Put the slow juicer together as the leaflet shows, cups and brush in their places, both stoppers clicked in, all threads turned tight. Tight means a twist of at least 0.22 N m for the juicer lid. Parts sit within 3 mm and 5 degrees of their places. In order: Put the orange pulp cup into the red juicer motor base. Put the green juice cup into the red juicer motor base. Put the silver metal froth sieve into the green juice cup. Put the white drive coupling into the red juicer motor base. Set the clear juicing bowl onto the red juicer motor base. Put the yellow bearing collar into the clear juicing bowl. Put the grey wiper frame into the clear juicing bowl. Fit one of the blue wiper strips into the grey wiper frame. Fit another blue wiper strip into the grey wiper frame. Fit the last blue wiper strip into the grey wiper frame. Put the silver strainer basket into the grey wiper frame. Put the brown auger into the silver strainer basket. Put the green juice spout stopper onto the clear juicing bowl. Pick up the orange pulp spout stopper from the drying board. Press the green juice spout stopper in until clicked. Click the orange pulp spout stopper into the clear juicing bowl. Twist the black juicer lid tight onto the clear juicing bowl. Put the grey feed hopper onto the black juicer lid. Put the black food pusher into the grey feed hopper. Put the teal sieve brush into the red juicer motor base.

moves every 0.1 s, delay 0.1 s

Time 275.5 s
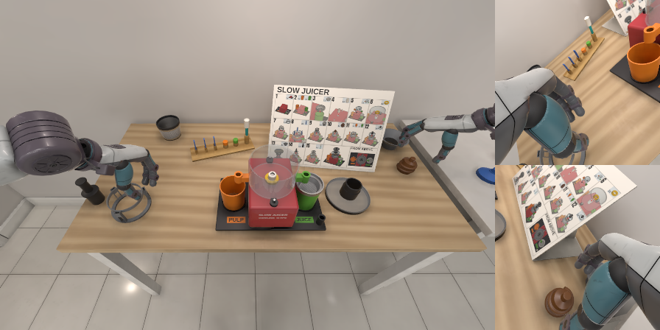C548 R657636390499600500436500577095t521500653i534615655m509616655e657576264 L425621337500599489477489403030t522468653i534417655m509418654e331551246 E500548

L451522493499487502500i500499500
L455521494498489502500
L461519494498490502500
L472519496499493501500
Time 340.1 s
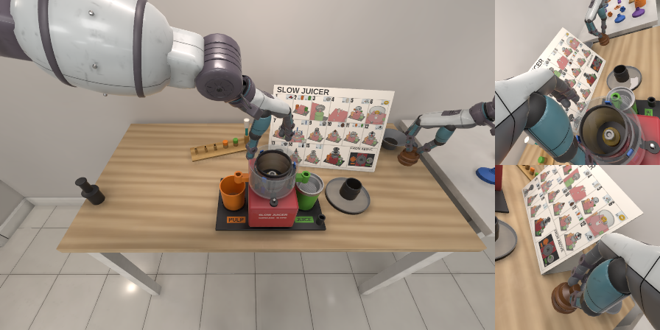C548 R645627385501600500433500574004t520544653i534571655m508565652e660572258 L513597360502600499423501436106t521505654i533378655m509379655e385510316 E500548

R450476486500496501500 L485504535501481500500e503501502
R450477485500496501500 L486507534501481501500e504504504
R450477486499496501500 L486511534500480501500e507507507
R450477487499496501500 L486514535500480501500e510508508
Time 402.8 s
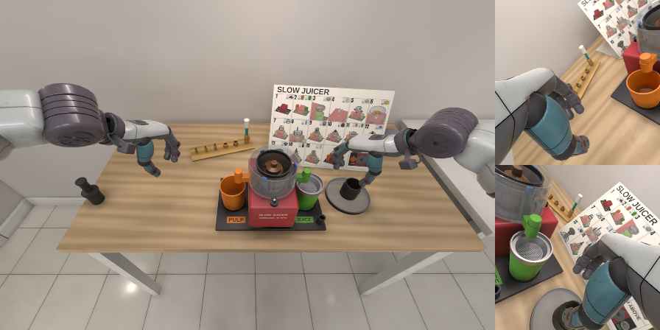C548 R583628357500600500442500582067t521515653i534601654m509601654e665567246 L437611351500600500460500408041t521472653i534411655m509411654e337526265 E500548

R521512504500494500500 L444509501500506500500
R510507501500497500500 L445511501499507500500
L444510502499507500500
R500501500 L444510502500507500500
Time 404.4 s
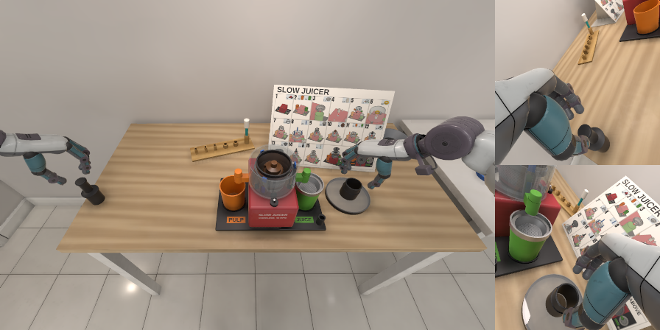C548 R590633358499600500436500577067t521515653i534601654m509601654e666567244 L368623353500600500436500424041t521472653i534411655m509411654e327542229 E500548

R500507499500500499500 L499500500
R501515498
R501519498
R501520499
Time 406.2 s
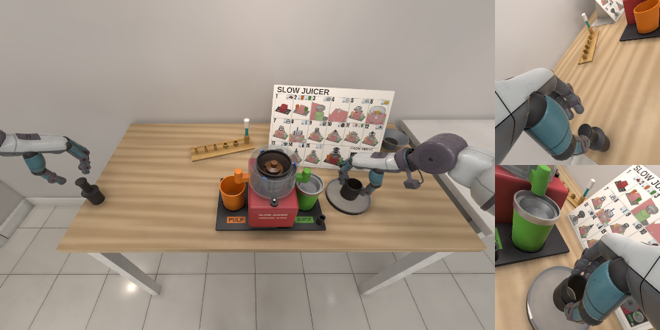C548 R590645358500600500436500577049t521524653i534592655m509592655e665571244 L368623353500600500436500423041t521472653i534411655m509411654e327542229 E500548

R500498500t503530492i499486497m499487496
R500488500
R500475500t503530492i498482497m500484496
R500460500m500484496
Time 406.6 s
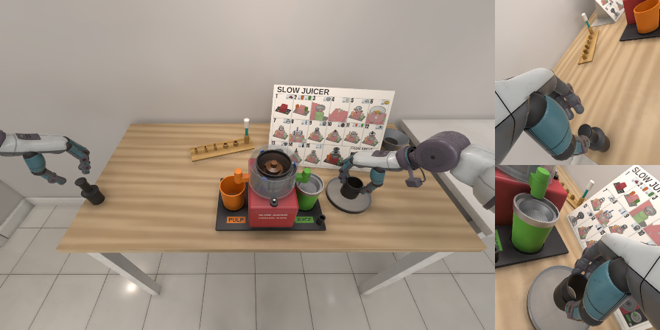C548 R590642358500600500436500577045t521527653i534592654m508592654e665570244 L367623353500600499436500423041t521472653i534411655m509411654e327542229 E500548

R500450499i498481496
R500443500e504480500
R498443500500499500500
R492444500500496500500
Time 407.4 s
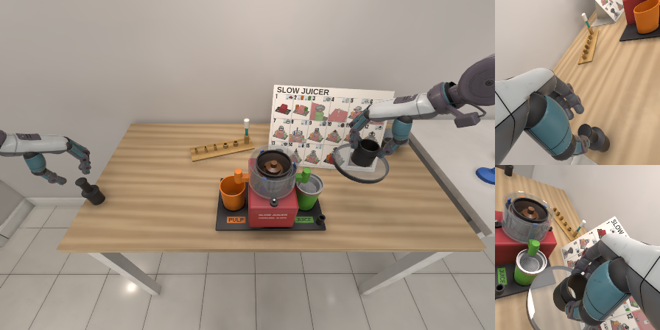C548 R582598357501600500425500567044t521527653i534591655m509591654e666561249 L367624353500600499436500423041t521472653i534411655m509411654e327542229 E500548

R461463497500481500500e484508539
R460471497499480501500
R460479497499480501500 L500500500
R460488496499480500500
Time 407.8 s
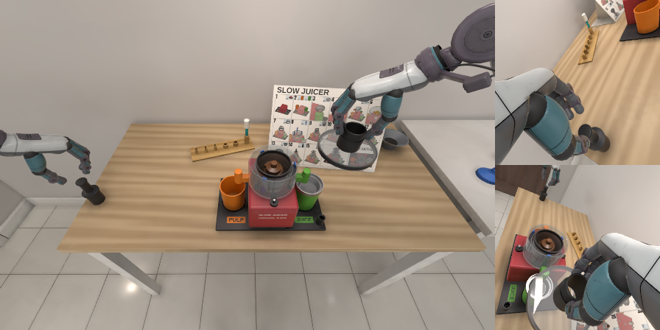C548 R566584356500600501410500543044t521527653i534591655m509591654e660565264 L368624353500600499436500423041t521472653i534411655m509411654e327542229 E500548

R459494496500480500500
R460498497500480500500
R461500497500481500500
R460500496500481500500e473508534
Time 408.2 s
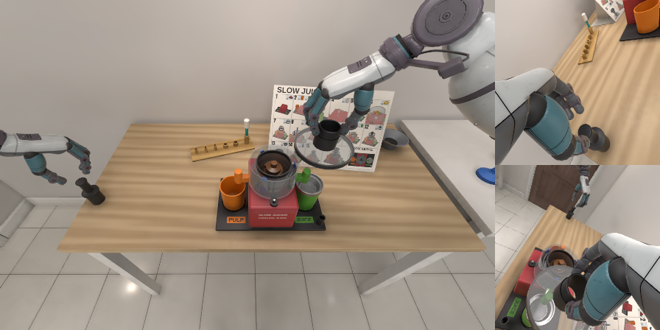C548 R548582354500600501401500515044t521527653i534591655m509591654e649571281 L368624353500600499436500423041t521472653i534411655m509411654e327542229 E500548

R460501496499481501500e471506534
R461501496499481500500
R461502496500481500500
R464502497500482500500
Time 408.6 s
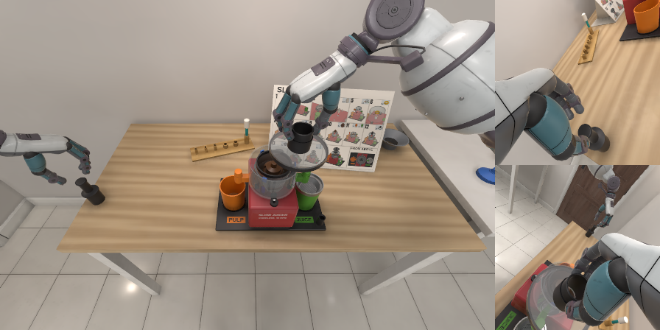C548 R531582352500600500401500486044t521527653i534591655m509591654e637574295 L368623353500600499436500423041t521472653i534411655m509411654e327542229 E500548

R469502497500485501500
R479504498500490501500
R490506498500495500500
R497504499500498500500
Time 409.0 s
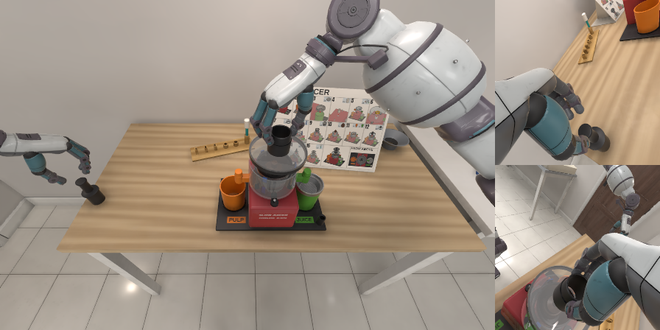C548 R520584352499600500405500467044t521527653i534591655m509591654e625577305 L368624353500600499436500423041t521472653i534411655m509411654e327542229 E500548

hold
hold
hold
R500500500500498500500
R500501500500497500500
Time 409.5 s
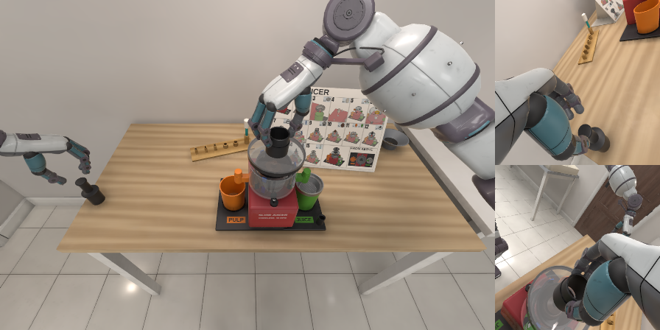C548 R519585352499600500406499466044t521527653i534591655m509591654e624577305 L368624353500600500436500423041t521472653i534411655m509411654e327542229 E500548

R500501500500496500500
R500500500500496500500
R499500500500496500500
R499500500500496500500
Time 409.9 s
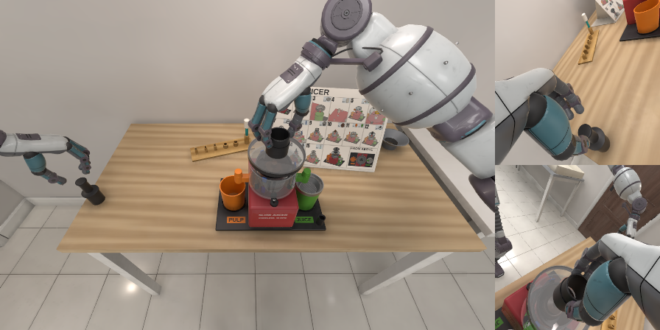C548 R519585352499600500408499461044t521527653i534591655m509591654e623578306 L368624353500600500436500423041t521472653i534411655m509411654e327542229 E500548

R500500500500496499500
R500500500500497499500
R500501500500496500500
R500501500500496500500
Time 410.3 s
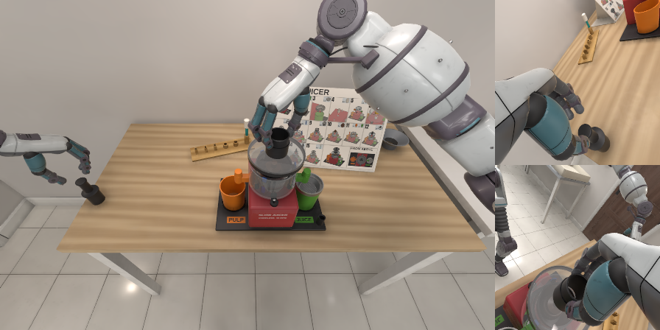C548 R519586352500600500410500456044t521527653i534591655m509591654e621578307 L368624353500600500436500423041t521472653i534411655m509411654e327542229 E500548

R500500500500496500500
R500500500500496500500
R500500500500496500500
R500500500500496500500
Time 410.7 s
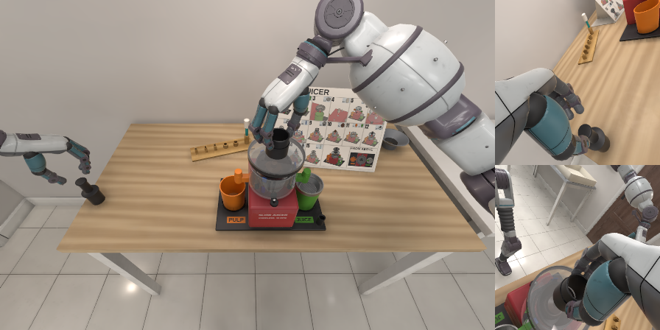C548 R519586352500600500413500451044t521527653i534591655m509591654e620578308 L368624353500600500436500423041t521472653i534411655m509411654e327542229 E500548

R500500500500497500500e499497502
R500501500500497500500e499497502
R500501500500496500500
R499500500500496500500
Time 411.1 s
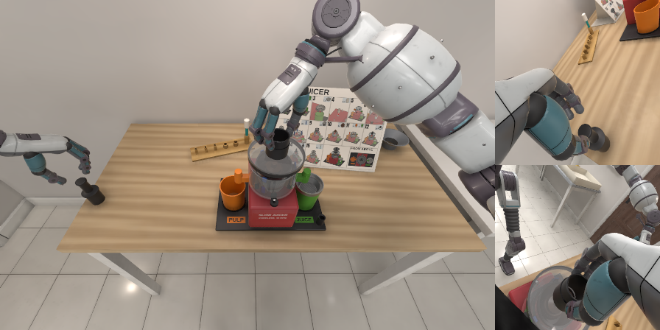C548 R519587352499600500416500446044t521527653i534591655m509591654e619577309 L368624353500600500436500423041t521472653i534411655m509411654e327542229 E500548

R500500500500496500500
R500500500500496500500
R500501500500496499500
R500500500500496499500
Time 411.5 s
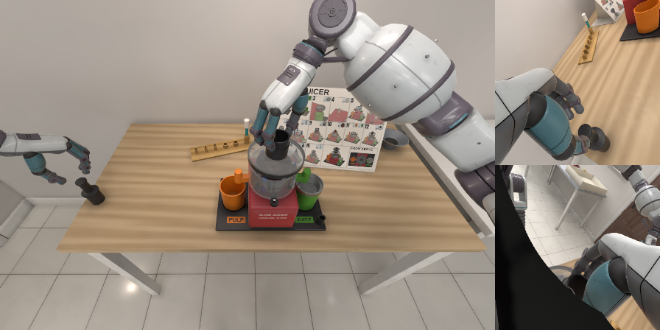C548 R519587352499600500419500441044t521527653i534591655m509591654e618578310 L368623353500600500436500423041t521472653i534411655m509411654e327542229 E500548

R500500500500496500500
R500500500500496500500
R500501500500496500500
R499501500500497500500
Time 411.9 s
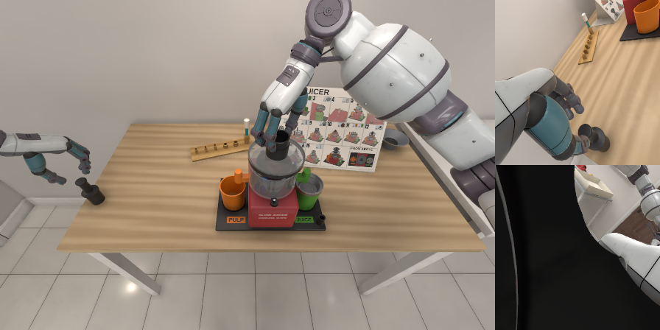C548 R519587352500600500423500436044t521527653i534591655m509591654e616577311 L368623353500600500436500423041t521472653i534411655m509411654e327542229 E500548

R499501500500497500500
R500500500500496500500
R501500500500496500500e500494503
R500500500500496500500e502490503
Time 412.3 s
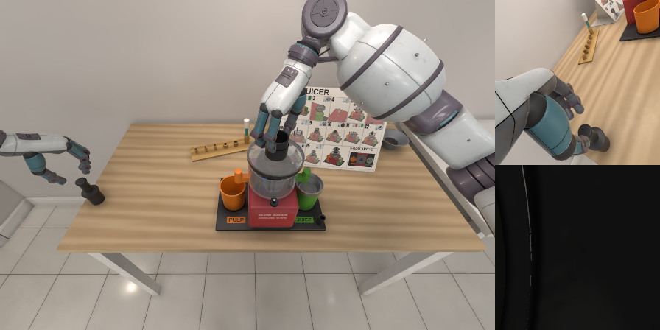C548 R519588352500600500427500432044t521527653i534591655m509591654e615578312 L368623353500600500436500423041t521472653i534411655m509411654e327542229 E500548

R500500500500496500500e502489502
R500500500500496500500e501490502
R500501500499496500500e500494502
R500501500500496500500
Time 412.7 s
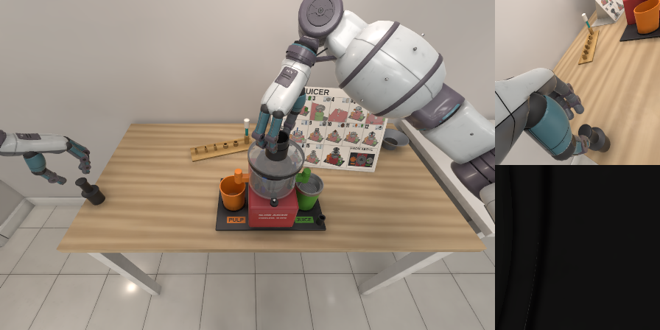C548 R519588352500600500431500428044t521527653i534591655m509591654e616574313 L368623353500600500436500423041t521472653i534411655m509411654e327542229 E500548

R499500500500497500500e499495503
R500500500500497500500e501492502
R500500500500496500500e501490502
R500500500500496500500e501490502
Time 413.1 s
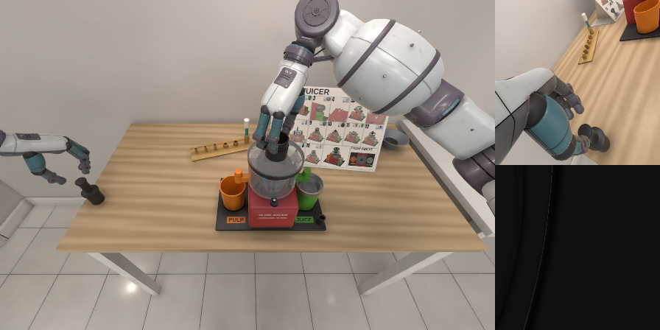C548 R519588352500600500435500424044t521527653i534591655m509591654e616571314 L368623353500600499436500423041t521472653i534411655m509411654e327542229 E500548

R500500500500496500500e499494503
R500501500500496500500e498498502
R499501500500496500500
R500501500500497500500
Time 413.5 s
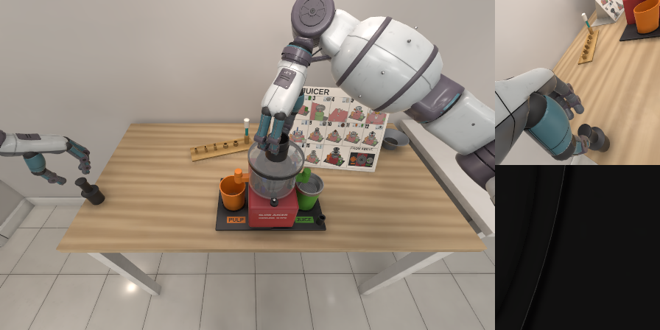C548 R519589352500600500440500420044t521527653i534591655m509591654e615569315 L368623353500600499436500423041t521472653i534411655m509411654e327542229 E500548

R500506500500498500500
R500510500
R500512500
R500511500
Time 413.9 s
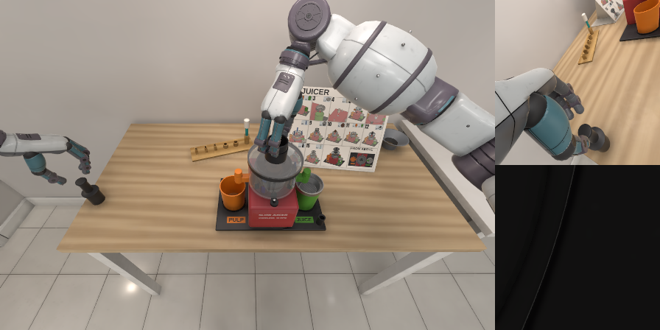C548 R519592352499600500442500418044t521527653i534591655m509591654e615570315 L368624353500600500436500423041t521472653i534411655m509411654e327542229 E500548

R500507500
hold
hold
R501503500500501499500
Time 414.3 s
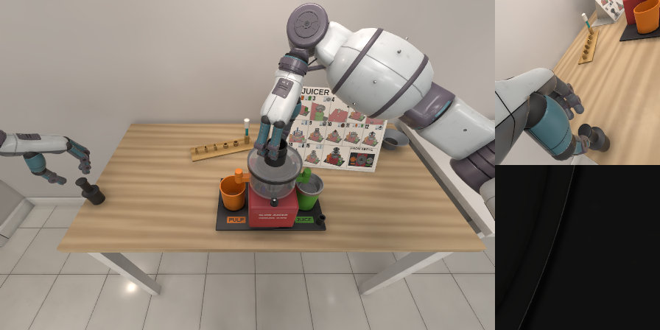C548 R519594352499600500442499418044t520527653i534591655m509591654e615572314 L368624353500600500436500423041t521472653i534411655m509411654e327542229 E500548

R501503500500509499500
R501503500500520500500
R501503500500532500500e528502480
R501503500500542500500
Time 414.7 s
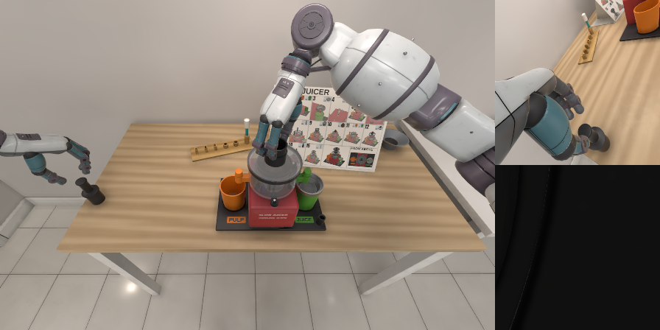C548 R519594352500600500431500427044t520527653i534591655m509591654e618572312 L368624353500600500436500423041t521472653i534411655m509411654e327542229 E500548

R501503500500549500500
R501503500500552500500
R501503500500550500500t505531491e534494469
R500503500500546501500
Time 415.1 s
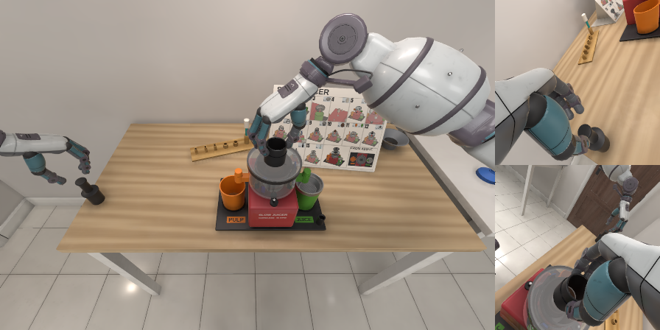C548 R519594352501600499401501487044t520527653i534591655m509591654e632571301 L368623353500600500436500423041t521472653i534411655m509411654e327542229 E500548

R500503500501544500500
R500503500501543500500e510503488
R500503500500543500500
R500503500500544500500
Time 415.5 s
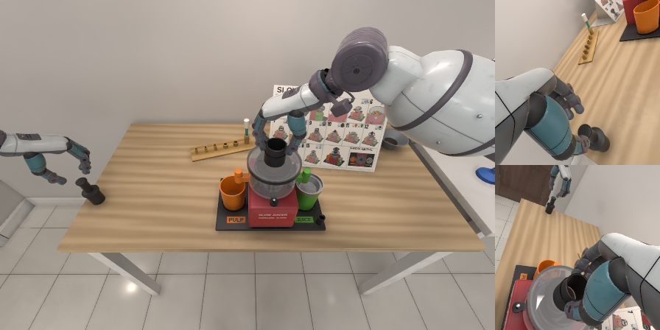C548 R519594352500600500414500551044t522526653i534591654m509590654e640570293 L368623353500600500436500423041t521472653i534411655m509411654e327542229 E500548

R499503501500544499500
R499502501500545499500
R499502501500549499500
R499502501500551499500e461501535
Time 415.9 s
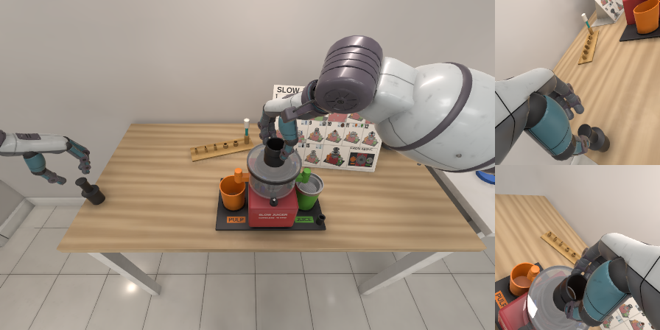C548 R519594352499600499463500593044t522526653i534591654m509590654e636572297 L368623353500600500436500423041t521472653i534411655m509411654e327542229 E500548

R499502501499550498500e462480540
R499502502499546498500e464465539
R499501502500536498500e473456531
R500501502500527498500e482446523
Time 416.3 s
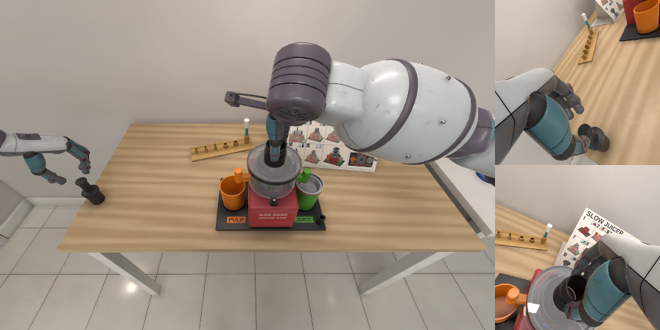C548 R519594351498600500533501594044t520525653i534590654m509590654e622566311 L368623353500600499436500423041t521472653i534411655m509411654e327542229 E500548

R501501502499523499500i498485497m500487496e485443518
R502501502499521499500e484449514
R502501502499519499500t510533492i498486497m499486496e484460511
R502501502499516499500e487470508
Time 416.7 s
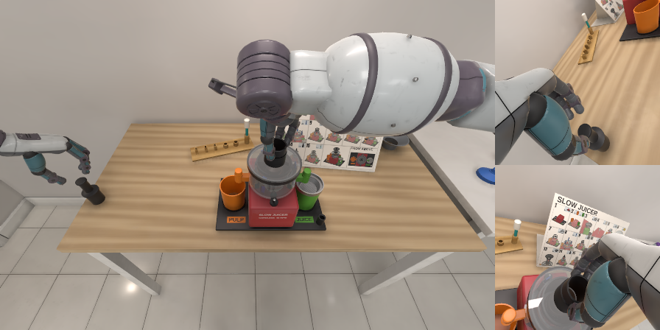C548 R519594352499600501563500578044t516525652i535588654m510590654e615544319 L368623353500600500436500423041t521472653i534411655m509411654e327542229 E500548

R503501501499512499500t512533492e491481505
Rt513534492
hold
Rt515534491
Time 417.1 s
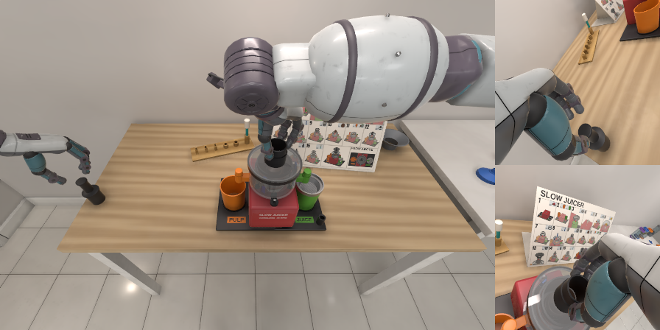C548 R519595352500600500574500567043t515526652i535588654m509590654e611536321 L368624353500600500436500423041t521472653i534411655m509411654e327542229 E500548

hold
Rt508517497i498493498m500493498
R502501501t499500500i500499500m500499500e500492500
R502500501i500501500m500501500e499487500
Rt500501500m500502500e499486500
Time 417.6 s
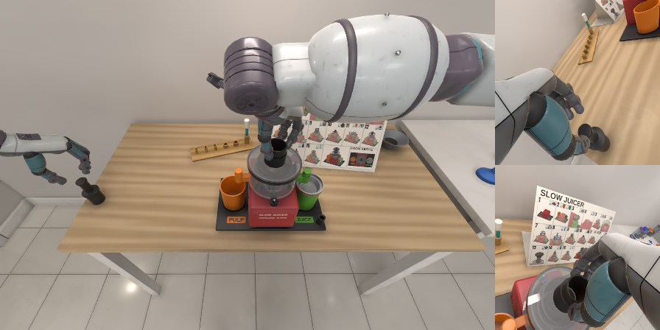C548 R519595352500600500574500567045t515524653i536588654m509589654e611534321 L368624353500600500436500423041t521472653i534411655m509411654e327542229 E500548

R501499501t501501500i500501500m500502500e498488500
Ri500502500m500502500e500486499
R501494501t501497499i500505500m500505500e500481498
R501486500t504494500i499508500m500508500e498473497
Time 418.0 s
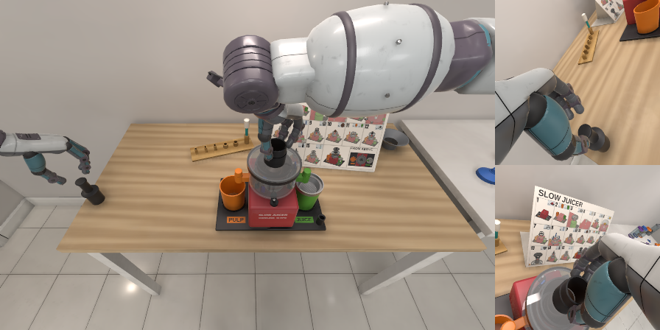C548 R519594352500600500575500566049t514521653i536590654m509592654e610529321 L368623353500600500436500423041t521472653i534411655m509411654e327542229 E500548

R501478501t506491500i499510500m500511500e501470495
R502472501t506490500i499511500m500511500e503477494
R510477505500498500500t503491500i499511500m500511500e512485490
R523489512500495500500t501491500i499511500m500511500e525496484
